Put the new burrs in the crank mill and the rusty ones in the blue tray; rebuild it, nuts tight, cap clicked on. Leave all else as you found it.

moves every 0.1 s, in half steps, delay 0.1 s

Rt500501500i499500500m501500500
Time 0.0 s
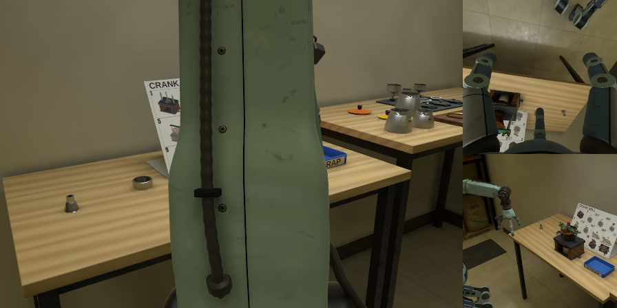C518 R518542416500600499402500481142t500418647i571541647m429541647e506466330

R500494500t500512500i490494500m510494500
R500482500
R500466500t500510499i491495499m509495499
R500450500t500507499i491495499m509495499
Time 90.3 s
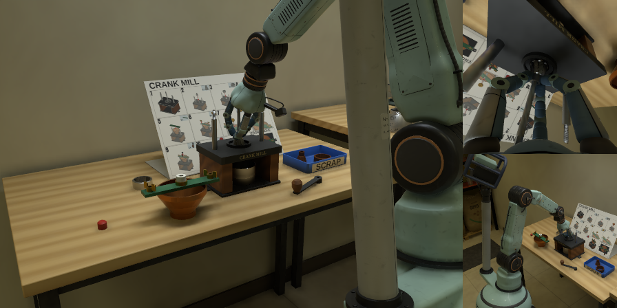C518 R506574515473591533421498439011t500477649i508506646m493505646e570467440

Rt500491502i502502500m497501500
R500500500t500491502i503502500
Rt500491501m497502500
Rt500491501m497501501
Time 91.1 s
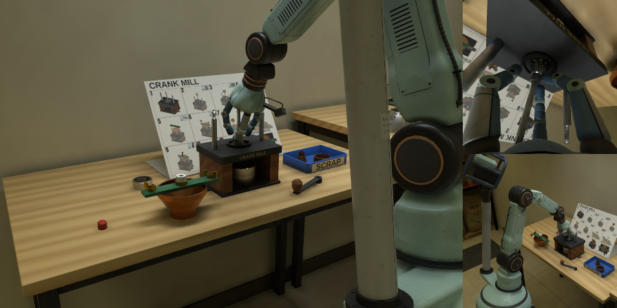C518 R506574515473590533421498439034t500456652i513508647m487507647e569467440

Rt500491500
R500498500t500492499
R500488500t500493499
R500472500t500494499
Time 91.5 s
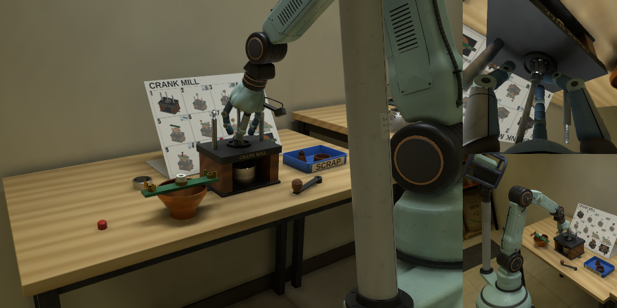C518 R506574515473590533421498439041t500445651i513508647m487507647e570467440

R500446500t500493499
R501424498t500494499
R503408499t500494499
R500398500t500495498
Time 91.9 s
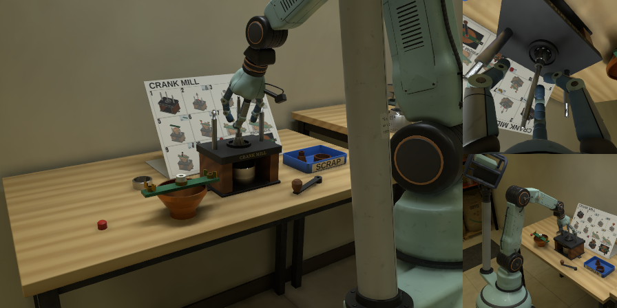C518 R506563515472590533421498439046t500437650i513508647m487507647e573465436

R494402500t500496498
R482414498500502500500t500496498
R449464493498506499500t500495498
R418516491498508499500
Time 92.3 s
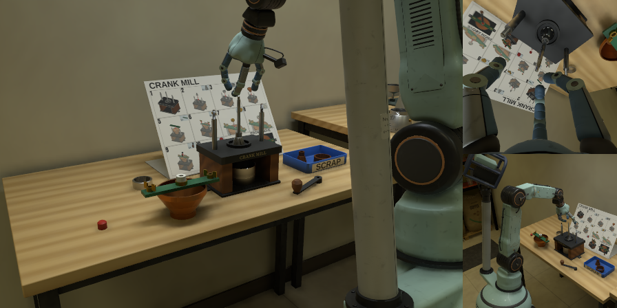C518 R504542515473590533420498440050t500431648i513508647m487507647e577463431

R403544492498510499500
R404550490500510500500t500499500
R406548489499510502500
R406548489499510502500
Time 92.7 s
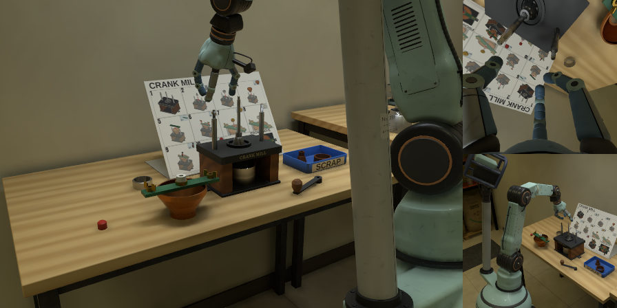C518 R485548513476591534416498446053t500427647i513508647m487507647e566467440

R408548490499510502500
R406548489499510502500
R406548489499510502500
R406548489499510502500
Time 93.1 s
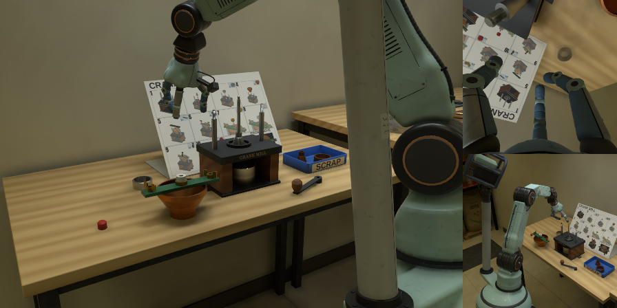C518 R465559511479591535412498452053t500427647i513508647m487507647e550475446

R410552490499508502500
R413558489500508500500
R427568492502508501500
R439580494501508503500
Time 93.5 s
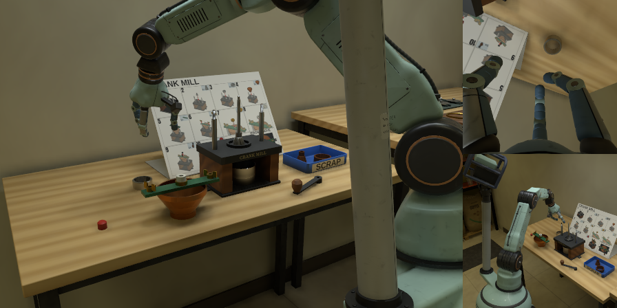C518 R445570508482592536409498459053t500427647i513508647m487507647e532488450

R457584496
R475578498
R487560500
R496536501
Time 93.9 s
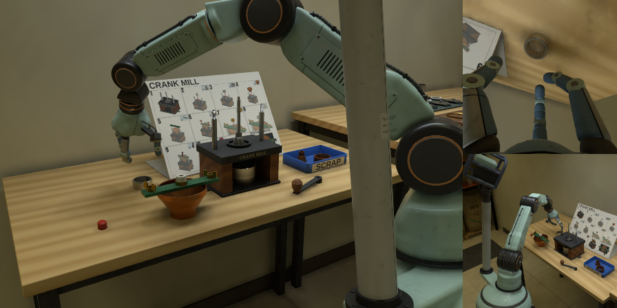C518 R435588507482591537407497462053t500427647i513508647m487507647e521500452

R502516501500500500500
hold
R500500500
hold
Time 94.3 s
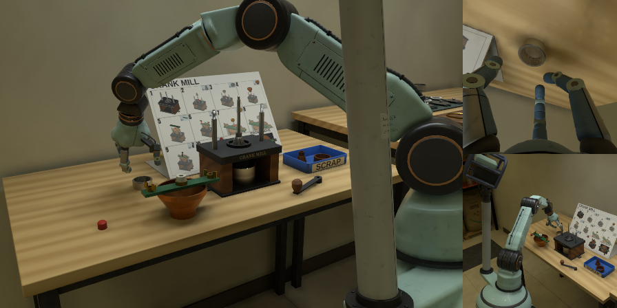C518 R435593507482591537407497462053t500427647i513508647m487507647e520503452

R500502500
R500512500
R501524503
R501536503
R499544502
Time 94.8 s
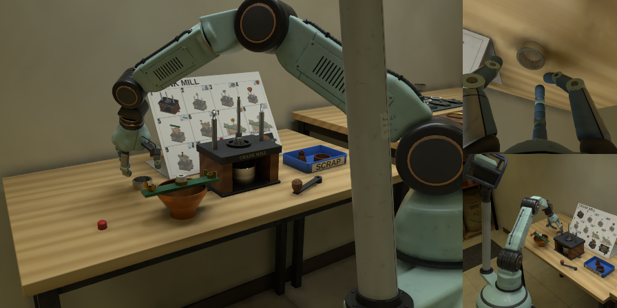C518 R435597507482591537407497462053t500427647i513508647m487507647e519504453

R499538502
R500526500
R500512500
hold
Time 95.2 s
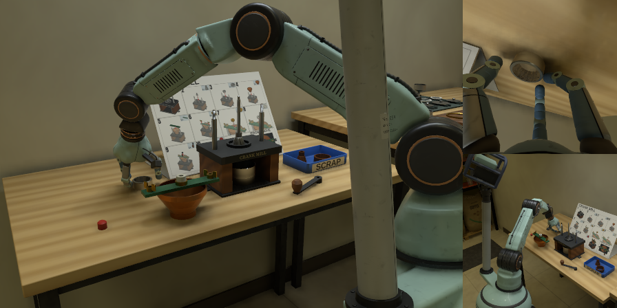C518 R435604508482591537407497462053t500427647i513508647m487507647e518507454

hold
Rt500508501i497499500m503499500
Rt500510502
Rt500510502i497498500
Rt500510501i497498499m503498499
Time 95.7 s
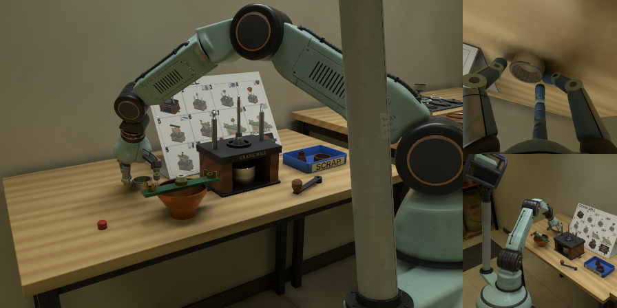C518 R435604508482591537407497462044t500435648i511507647m489507647e518507454

Rt500510501i496498499m503498499
Rt500511501i496497499
Rt500511500m503498499
Rt500511500i497494498m503498499
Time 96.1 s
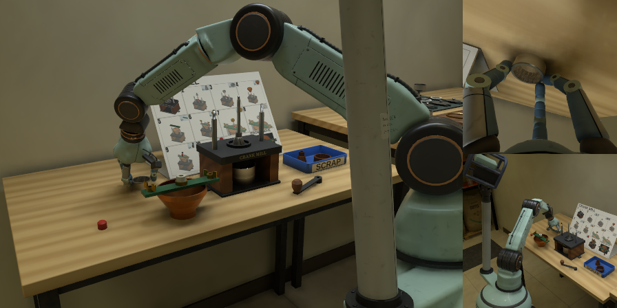C518 R435604508482591537407497462036t500443649i509508648m492505646e518507454

Rt500511500i497493497m502498500
Rt500512500m502497500
Ri497494498m502496500
R500502500m503495499
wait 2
R500490500
